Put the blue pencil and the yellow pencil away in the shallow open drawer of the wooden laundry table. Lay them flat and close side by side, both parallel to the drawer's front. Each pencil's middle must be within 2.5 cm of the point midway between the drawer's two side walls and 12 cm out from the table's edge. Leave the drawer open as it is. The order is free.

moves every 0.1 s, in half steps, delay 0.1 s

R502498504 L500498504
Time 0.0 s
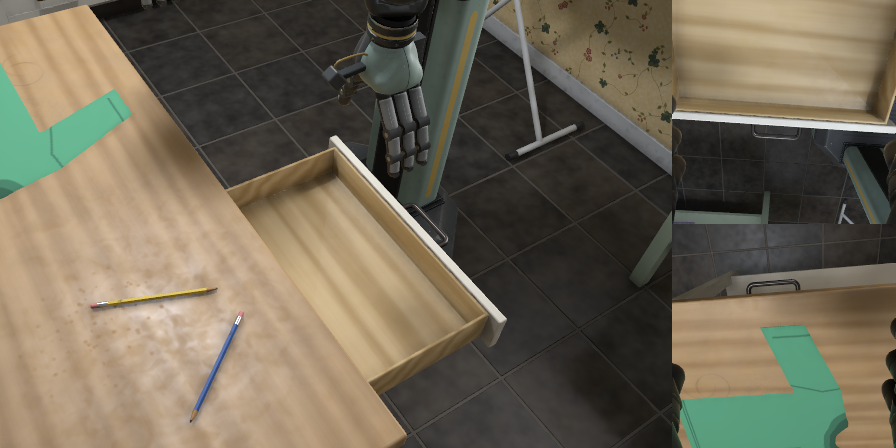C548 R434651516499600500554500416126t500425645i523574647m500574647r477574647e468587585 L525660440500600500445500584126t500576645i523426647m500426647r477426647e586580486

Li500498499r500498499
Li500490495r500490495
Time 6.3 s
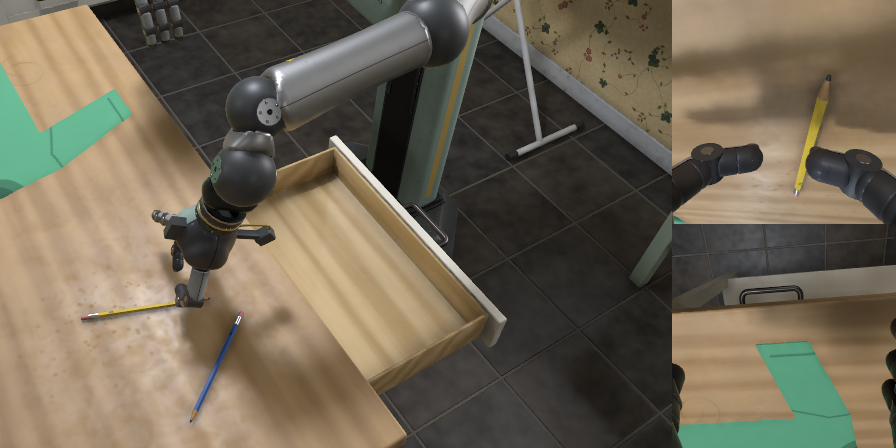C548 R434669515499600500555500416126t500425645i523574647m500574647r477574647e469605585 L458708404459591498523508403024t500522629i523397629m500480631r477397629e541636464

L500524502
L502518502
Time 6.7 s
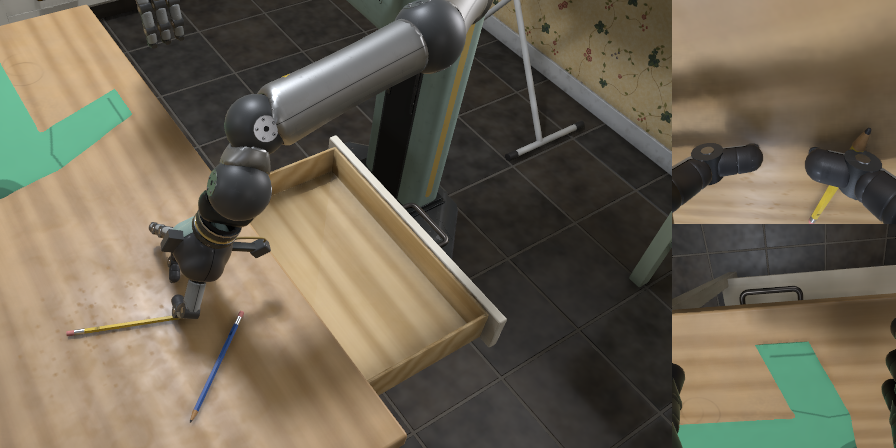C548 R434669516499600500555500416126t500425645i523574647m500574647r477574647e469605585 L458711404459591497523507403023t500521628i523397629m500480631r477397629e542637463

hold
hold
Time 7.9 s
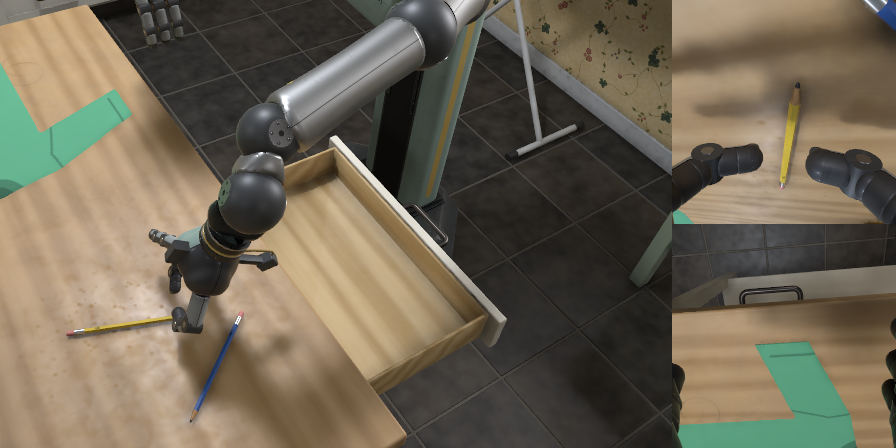C548 R434669515499600500555500416126t500425645i523574647m500574647r477574647e469605585 L460704395454589498522509403024t500522629i523397629m500480631r477397629e539636464

L502498504
L500502504
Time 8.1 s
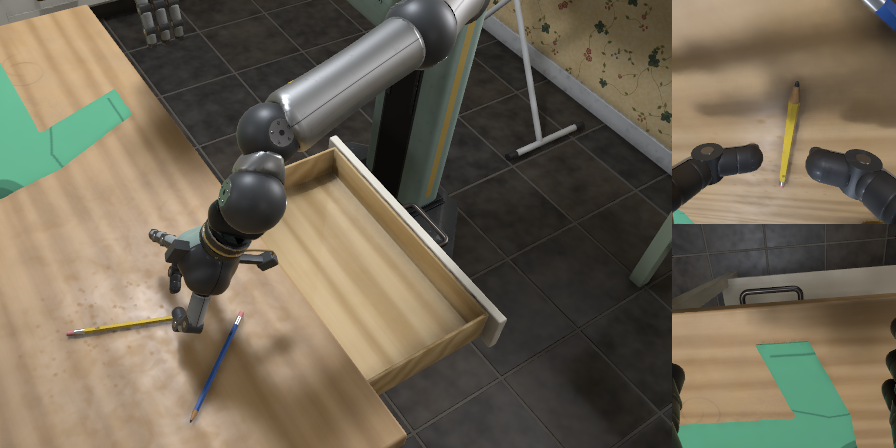C548 R434669516499600500555500416126t500425645i523574647m500574647r477574647e469605585 L460704395454589498523509403024t500522628i523397629m500480631r477397629e539636464

L492514502
L486526500e484518500
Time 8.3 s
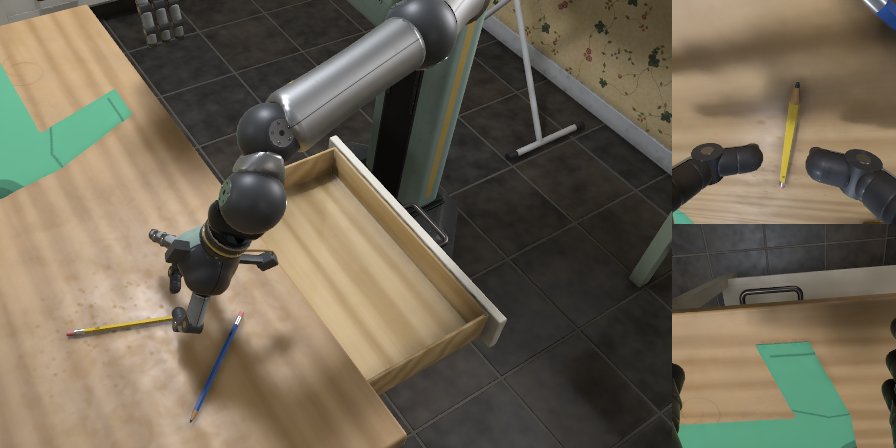C548 R434669515499600500555500416126t500425645i523574647m500574647r477574647e469605585 L460704394454589498523509403024t500522628i523397629m500480631r477397629e538638464

L488530502
L496524504
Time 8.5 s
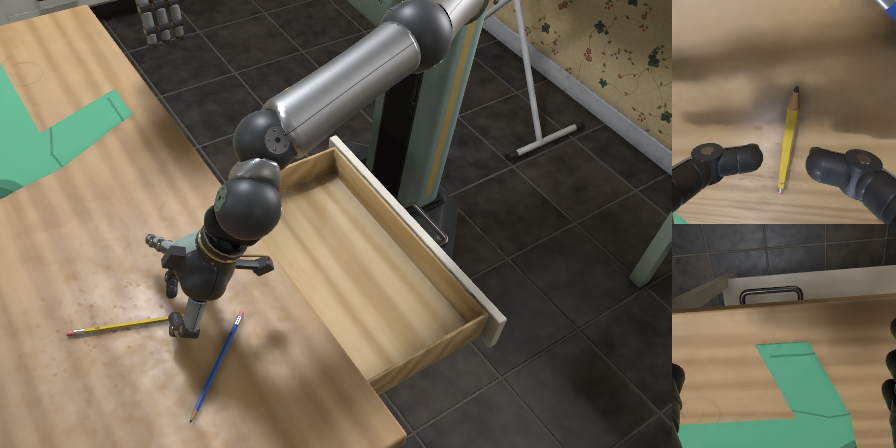C548 R434669515499600500555500416126t500425645i523574647m500574647r477574647e469605585 L458709394455589498523509403024t500522628i523397629m500480631r477397629e537638464

L502518504e502508496
L504514504
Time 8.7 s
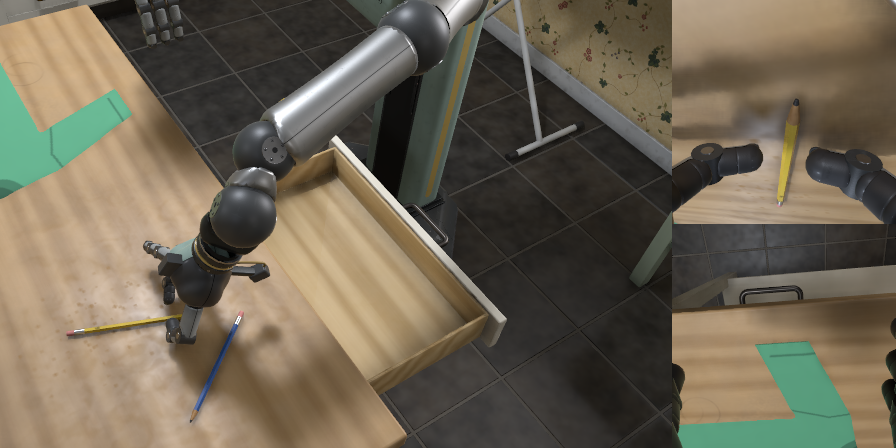C548 R434669515499600500555500416126t500425645i523574647m500574647r477574647e469605585 L458711394454589498523509403024t500522628i523397629m500480631r477397629e537639464

Lt500500501
L502506504500498500500
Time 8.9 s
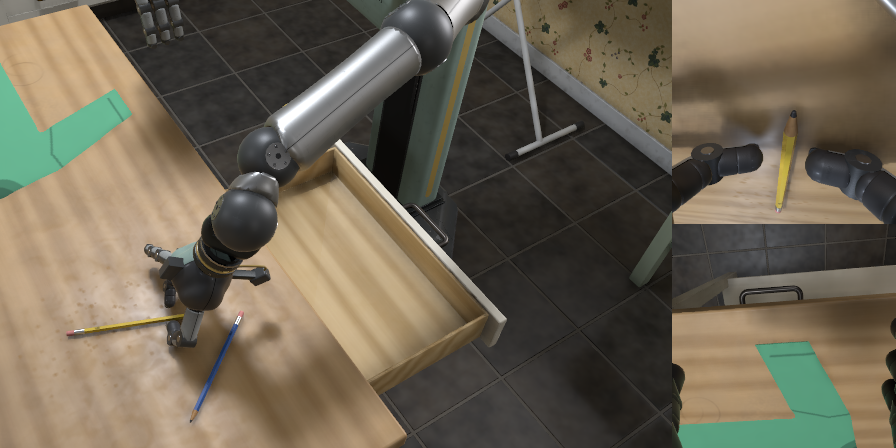C548 R434669516499600500555500416126t500425645i523574647m500574647r477574647e468605585 L458712394454589497522509403024t500521628i523397629m500480631r477397629e538639464

hold
hold
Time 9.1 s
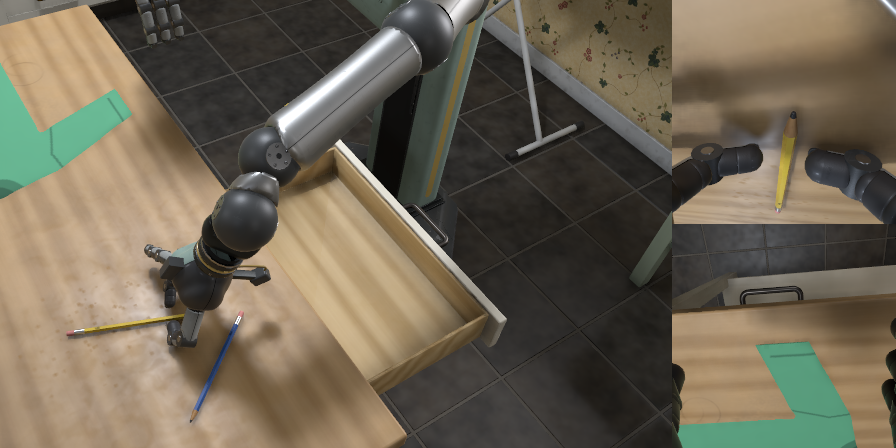C548 R434669516499600500555500416126t500425645i523574647m500574647r477574647e468605585 L458712394454589497523508403023t500521628i523397629m500480631r477397629e538638464

Lt500500502m500502500
Lt500496501m500505500
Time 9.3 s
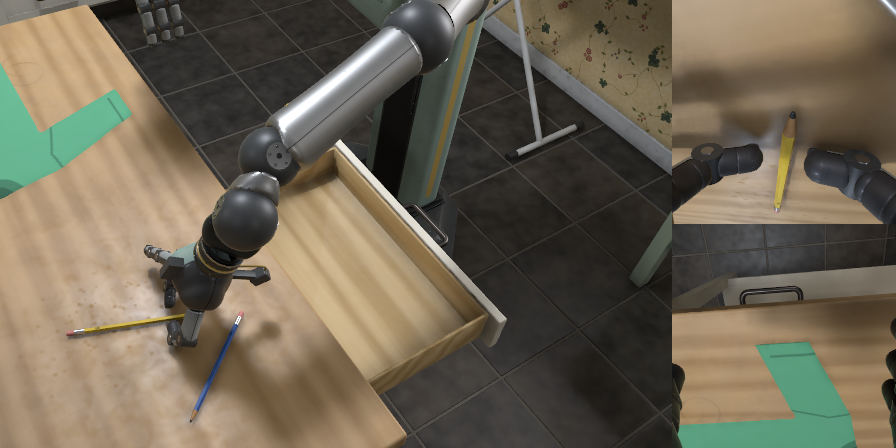C548 R434669516499600500555500416126t500425645i523574647m500574647r477574647e468605585 L458712394454589497523508403023t500521628i523397629m500480631r477397629e538638464

Lm500505500
Lm500505500
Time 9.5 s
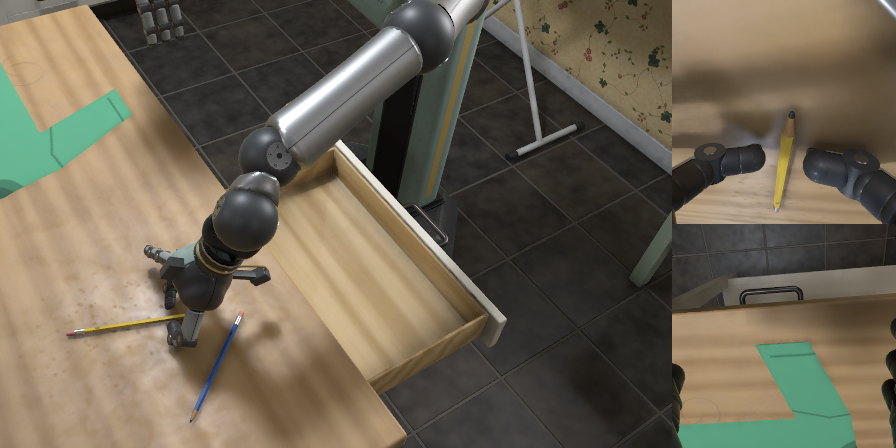C548 R434669515499600500555500416126t500425645i523574647m500574647r477574647e468605585 L458712394454589496523508403016t500518628i523397629m500484631r477397629e538638464

Lt500497501m500505500
Lm500505500
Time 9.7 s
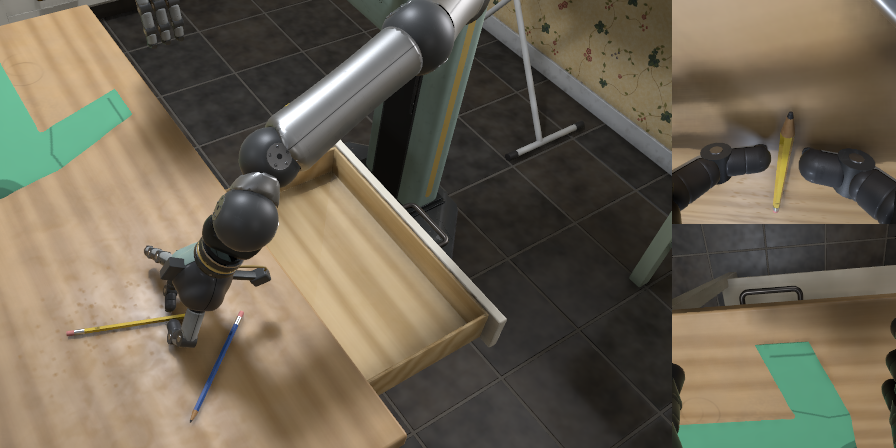C548 R434669515499600500555500416126t500425645i523574647m500574647r477574647e468605585 L458712394454589496523508403013t500517628i523397629m500487631r477397629e538639464

Lt500498501m500505500
Lt500497501m500505500
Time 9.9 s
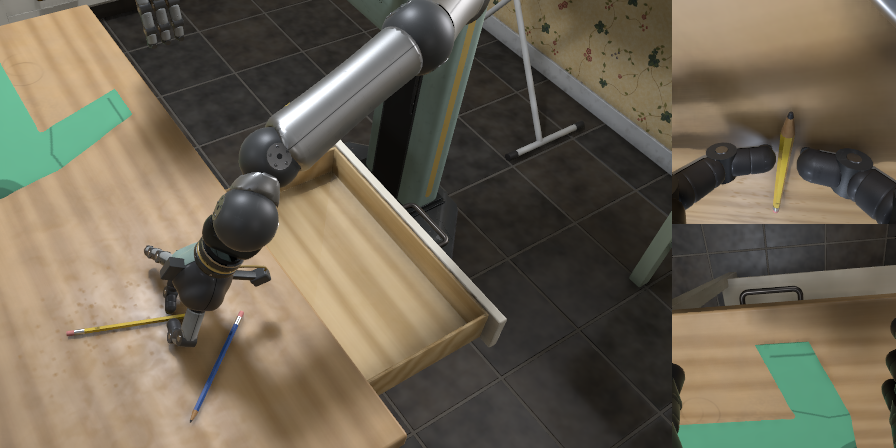C548 R434669516499600500555500416126t500425645i523574647m500574647r477574647e468605585 L458712394454589496523508403010t500516628i523397629m500489631r477397629e538639464

Lt500497501m500505500
Lt500496501m500505500
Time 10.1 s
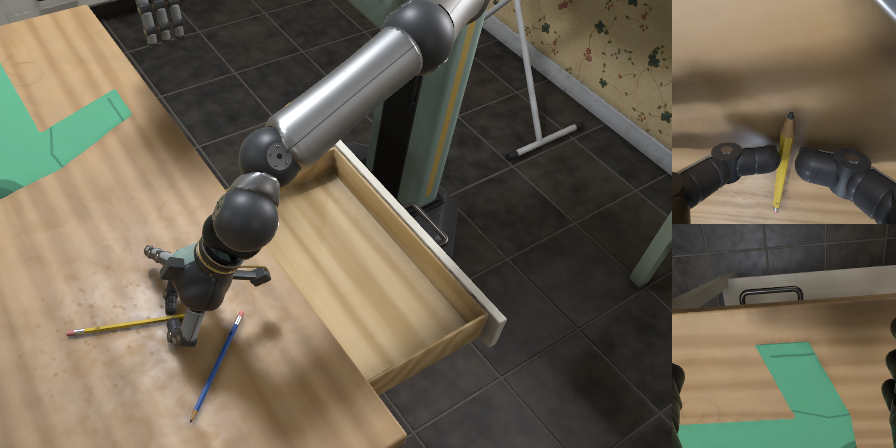C548 R434669516499600500555500416126t500425645i523574647m500574647r477574647e468605585 L458712394454589496523508403005t500515628i523397629m500492631r477397629e538639464

Lt500496501m500504500
Lt500496501
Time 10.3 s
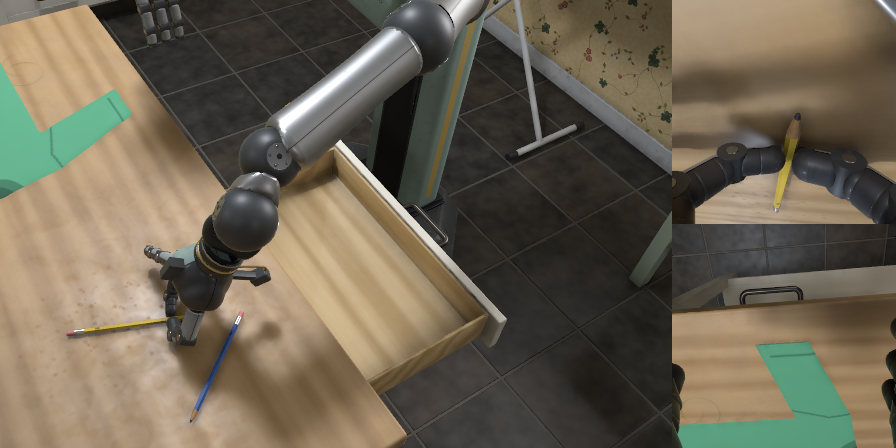C548 R434669516499600500555500416126t500425645i523574647m500574647r477574647e468605585 L458712394454589497523508403002t500513629i523397629m500493632r477397629e538639464

Lt500501500m500503498
Lt500499499i500503503m500506496r500503503
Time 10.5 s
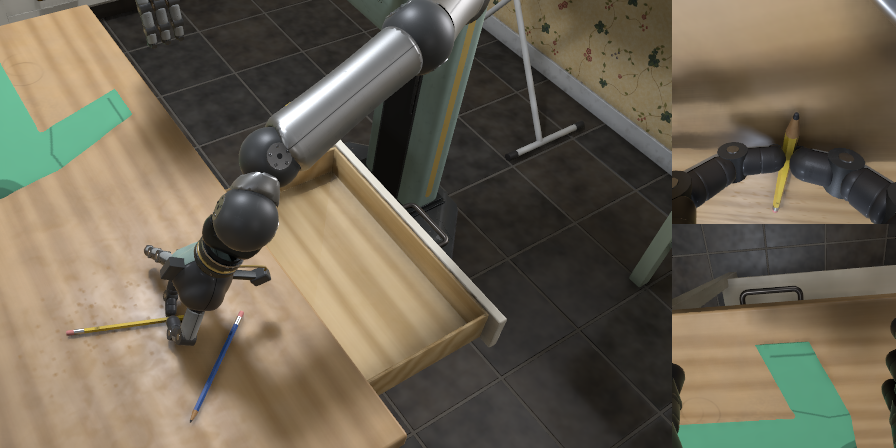C548 R434669516499600500555500416126t500425645i523574647m500574647r477574647e468605585 L458712394454589497523508403002t500512629i523397629m500493632r477397629e538638464

L500504506i500506505r500506505
L502498506t500497499i500507506m500507496r500507506
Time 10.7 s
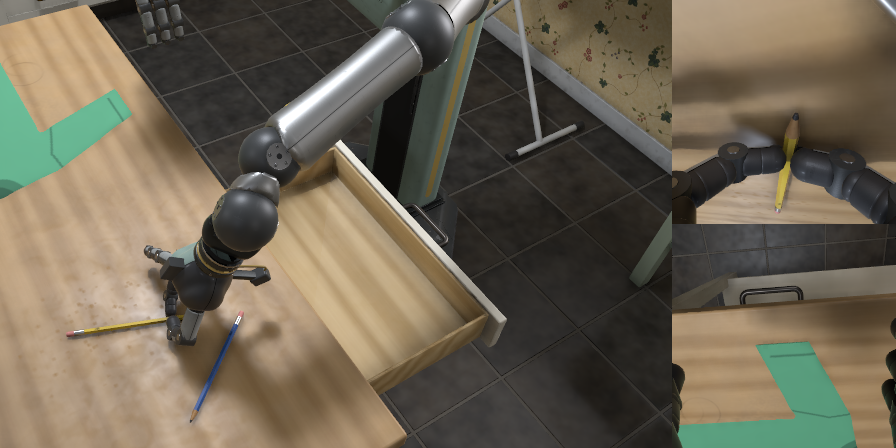C548 R434669516499600500554500416126t500425645i523574647m500574647r477574647e468605585 L458712394454589497523508403002t500513628i523399631m500494631r477399631e538639464

L502490506i500506505r500506505
L500482504i500506505r500506505
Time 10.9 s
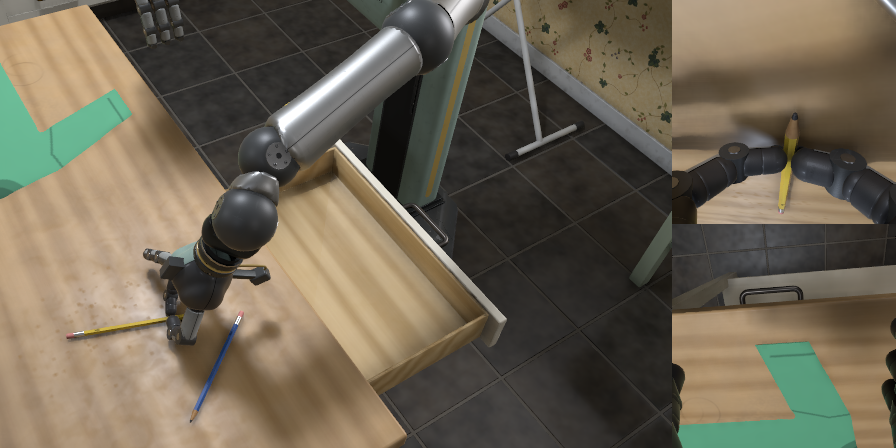C548 R434669515499600500554500416126t500425645i523574647m500574647r477574647e469605585 L458711394454589497523509403001t500514629i523402634m500495631r477403634e538638464

L500476504t500498499m500504498r500504503
L502472504i500502501r500501501
